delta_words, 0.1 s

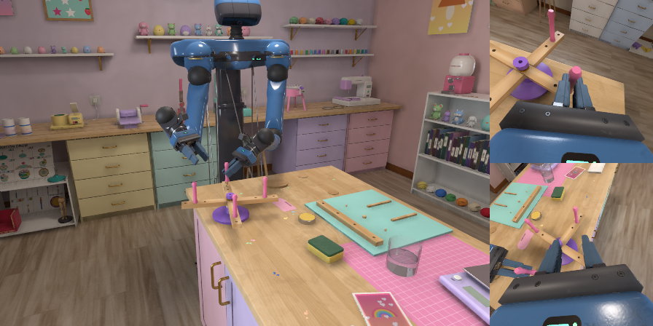R -162 365 1106, 62 59 -52, -64 0 -77, 40. L -75 467 1234, -72 54 -44, -52 0 85, 12. Base. Camera 594, 0 33 95, 100 1 0

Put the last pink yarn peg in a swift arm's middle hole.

R right 0 tipaway 0 L down 8 tipaway 0 close 12 B500500500
